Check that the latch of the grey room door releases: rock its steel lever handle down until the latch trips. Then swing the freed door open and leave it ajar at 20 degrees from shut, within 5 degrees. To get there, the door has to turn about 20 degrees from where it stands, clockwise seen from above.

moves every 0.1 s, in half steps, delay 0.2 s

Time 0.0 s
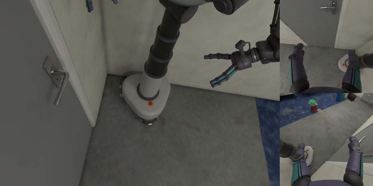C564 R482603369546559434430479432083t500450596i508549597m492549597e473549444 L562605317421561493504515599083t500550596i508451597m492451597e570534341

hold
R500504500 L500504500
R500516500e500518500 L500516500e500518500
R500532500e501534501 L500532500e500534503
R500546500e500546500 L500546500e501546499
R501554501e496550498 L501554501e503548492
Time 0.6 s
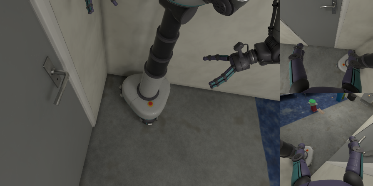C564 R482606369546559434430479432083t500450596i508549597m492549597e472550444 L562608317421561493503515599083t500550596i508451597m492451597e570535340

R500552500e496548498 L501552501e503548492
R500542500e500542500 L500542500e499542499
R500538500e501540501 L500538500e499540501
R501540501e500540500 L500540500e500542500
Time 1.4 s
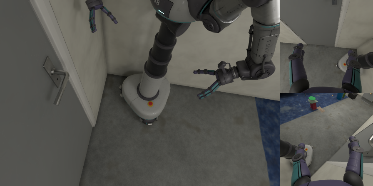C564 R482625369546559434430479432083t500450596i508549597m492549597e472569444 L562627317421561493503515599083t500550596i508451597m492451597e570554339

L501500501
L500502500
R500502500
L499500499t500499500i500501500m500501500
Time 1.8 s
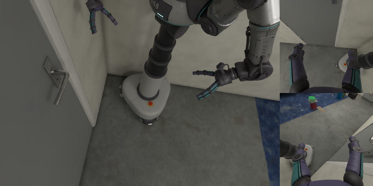C564 R482626369546559434430479432083t500450596i508549597m492549597e473572444 L562628317421561493503515599083t500550596i508451597m492451597e570557341

L482498487507492502500t500495500i500505500m500505500e473508495
L459496470515484505500t500492500i500508500m500508500e451516494
L427496456524474508500t500490500i500510500m500510500
L400498451529468511500t500489500i500511500m500511500
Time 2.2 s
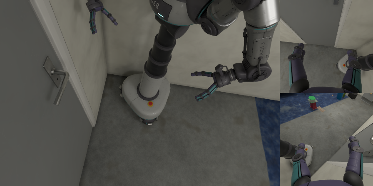C564 R482626370546559434430479432083t500450596i508549597m492549597e473572444 L559628315421561492499512599082t500547596i508454597m492454597e568558340

L384500457533466513500t500491500i500511500m500511500
L377502467535466511500t500493500i500511500m500511500
L375502480535466511500t500495500i500510500m500510500e455508525
L373504492533468513500t500495500i500504500m500504500
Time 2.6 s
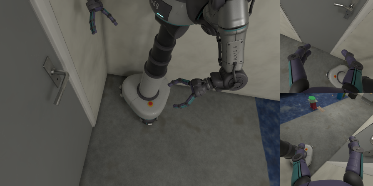C564 R482626369546559434430479432083t500450596i508549597m492549597e473572444 L537628305419557487477489597058t500535596i508466597m492466597e555561342

L374506505536468513500t500494500i500504500m500504500
L376510514538466514500t500501500e471512519
L376512522542466516500t500492499i500511498m500511498e496504498
L380514529545466516500t500501500i500501500m500501500e508506479
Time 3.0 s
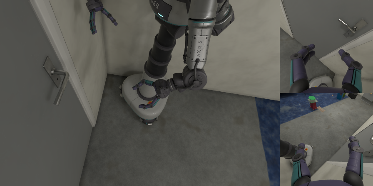C564 R482626369546559434430479432083t500450596i508549597m492549597e473572444 L510629304417554483458462582045t500530596i508473597m492473597e545564347

L383514532549464517500t500497500e504518466
L385518535552462518500t500499500e490532463
L393520531553464516500i500498500m500498500e479544465
L401524523553466516500e470554471
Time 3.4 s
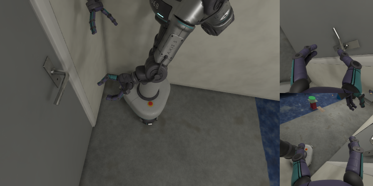C564 R482626369546559434430479432083t500450596i508549597m492549597e473572444 L484632310416550478447432551041t500528596i508476597m492476597e545566344

L419524512543472514500e471556475
L440522503532480511500e477550481
L468514497518488505500e486532488
L489506500507496502500e495514494
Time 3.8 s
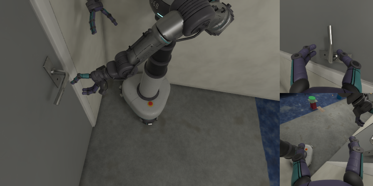C564 R482626369546559434430479432083t500450596i508549597m492549597e473572444 L465638314416549476448415512040t500526596i508475597m492475597e539577337

Le499502499
hold
Lt500499500i500501500m500501500
L489498500t500495500i500505500m500505500
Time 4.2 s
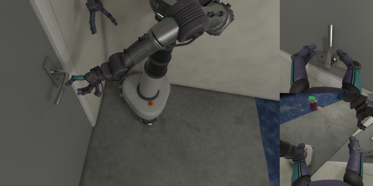C564 R482626369546559434430479432083t500450596i508549597m492549597e473572444 L462639313416549476449414505040t500526596i508475597m492475597e538581336

L473496503499502501500t500492500i500508500m500508500
L463506499t500489500i500511500m500511500e485532495
L461518493t500493498i500505499m500505499e482546492
L464524487t500499500i500501500m500501500e482552492
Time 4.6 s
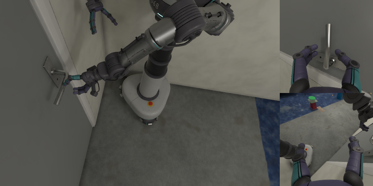C564 R482626369546559434430479432083t500450596i508549597m492549597e473572444 L458639314415548477449414506031t500521596i508480597m492480597e536582336

L467524487t500498500i500502500m500502500e486552494
L474520489t500493498i500505499m500505499
L482514492t500481492i500515495m500515495
L492514497506498500500t500473484i500522490m500522490
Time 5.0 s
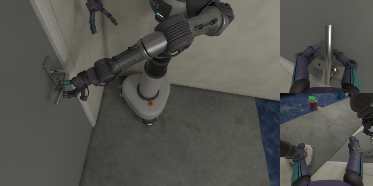C564 R482626369546559434430479432083t500450596i508549597m492549597e473572444 L450644311415548477449414506022t500517596i508484597m492484597e533593334

L499516501513494502500t500503502i500498501m500498501
L501522504521490502500t500511505
L504528507527488502500t500515506i500488505
L502528509530486503500t500511503i500494502
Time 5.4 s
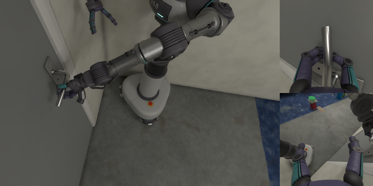C564 R482627370546559434430479432083t500450596i508549597m492549597e473572444 L448647311416549477450413499000t500505592i508495593m492496593e531599334

L502528509530486503500t500505502
L502526511531484504500t500501501
L501526513532484503500t500498500
L502524514532484503500t500495499
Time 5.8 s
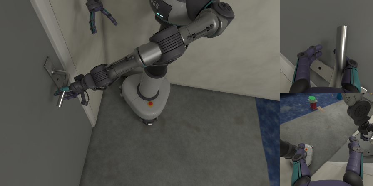C564 R482626369546559434430479432083t500450596i508549597m492549597e473572444 L449653312417552480453415476023t500521597i508487597m492487596e531602334

L502522517532484503500t500494499
L501518516530484503500t500493499
L502514514524486502500t500492499
L501510510515492502500t500493499
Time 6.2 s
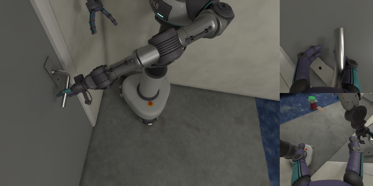C564 R482627369546559434430479432083t500450596i508549597m492549597e473572444 L449657315418555482459423451022t500520597i508486597m492486596e530605334

Lt500493499
Lt500494499
Lt500494499
hold
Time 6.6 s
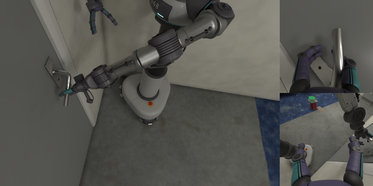C564 R482626369546559434430479432083t500450596i508549597m492549597e473572444 L449658316418555483463428442018t500515596i508486597m492486596e530606334

hold
L508504500t500496499
L518504499500502500500
L527502497497506500500
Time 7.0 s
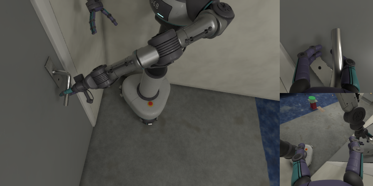C564 R482626369546559434430479432083t500450596i508549597m492549597e473572444 L449659316418555484463428442016t500514596i508486597m492486596e530606334

L533500494493510498500
L540496487489516497500t500497499
L547492481482522495500
L558490477479526495500t500498499
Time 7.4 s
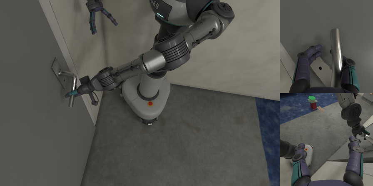C564 R482626369546559434430479432083t500450596i508549597m492549597e473572444 L454659315418556486459426446015t500513596i508486597m492486596e534604330

L566488474478528496500
L571488470478530496500
L573488468479530495500t500499499i500499500m500499500
L575488466480528496500t500504500i500495500m500495500
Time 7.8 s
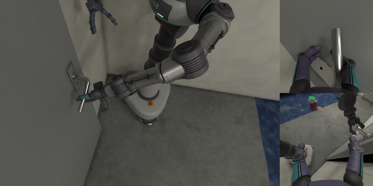C564 R482627369546559434430479432083t500450596i508549597m492549597e473572444 L467656310418557493448421467016t500514596i508486597m492486596e545601321

L575486466482528498500t500508500i500492500m500492500
L571486465482528498500t500513500i500489500m500489500
L566486466482528498500t500516500i500489500m500489500
L558486468482526498500t500514499
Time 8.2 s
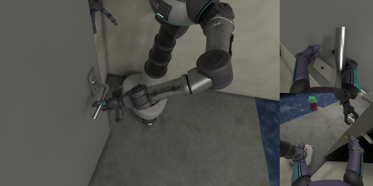C564 R482626369546559434430479432083t500450596i508549597m492549597e473572444 L482654303419559502441420489026t500519596i508482597m492482597e562601314

L549486471483524499500t500510499i500495500m500495500
L539488477486520499500
L530488483487516498500t500502500
L522484485490514498500t500497501
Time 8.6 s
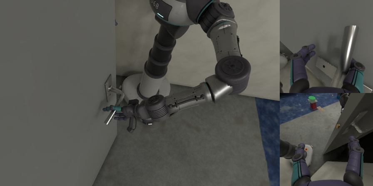C564 R482626369546559434430479432083t500450596i508549597m492549597e473572444 L494651296421561509440421511051t500534595i508473597m492473597e574603311

L516484491494510500500t500494501
L513482493497506500500t500494501
L510480493499504501500
L507484496500504500500
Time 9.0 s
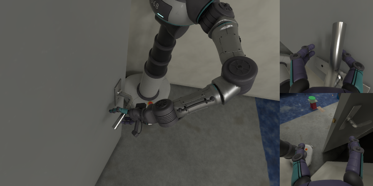C564 R482626369546559434430479432083t500450596i508549597m492549597e473572444 L498648294423562512441422521049t500532596i508472597m492472597e579603311

hold
L500498500500500500500
hold
L503498500
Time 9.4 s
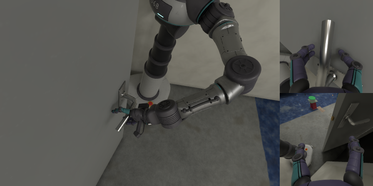C564 R482626369546559434430479432083t500450596i508549597m492549597e473572444 L500645293423562513441422522046t500529596i508472597m492472597e580602311

L523486495
L550470486500502500500
L566456483
L570446484
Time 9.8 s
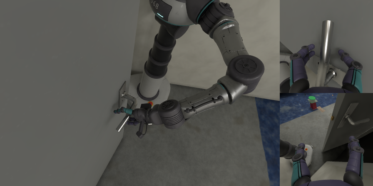C564 R482627369546559434430479432083t500450596i508549597m492549597e473572444 L503643292423562513441422522046t500529596i508472597m492472597e582601312

L571442486
L573442487
L566448488
L553458492
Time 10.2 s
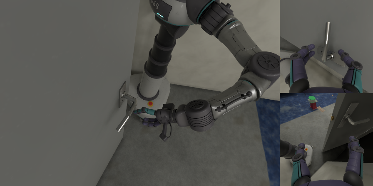C564 R482626369546559434430479432083t500450596i508549597m492549597e473572444 L518632289423562514441422523046t500529596i508472597m492472597e595599314

L531476496
L511490498
hold
hold
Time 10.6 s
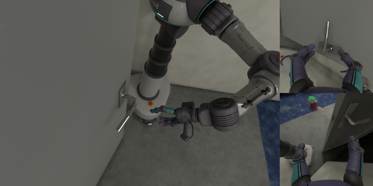C564 R482626369546559434430479432083t500450596i508549597m492549597e473572444 L527625287423562514441422523046t500529596i508472597m492472597e603601317

hold
hold
hold
hold
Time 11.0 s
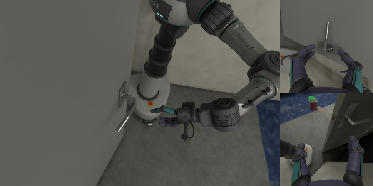C564 R482626369546559434430479432083t500450596i508549597m492549597e473572444 L527625287423562514441422523046t500529596i508472597m492472597e603601317

hold
hold
hold
hold
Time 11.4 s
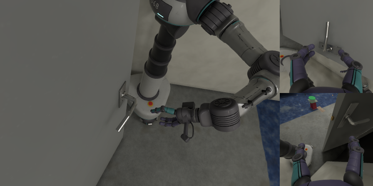C564 R482626369546559434430479432083t500450596i508549597m492549597e473572444 L527625287423562514441422523046t500529596i508472597m492472597e603601317

done
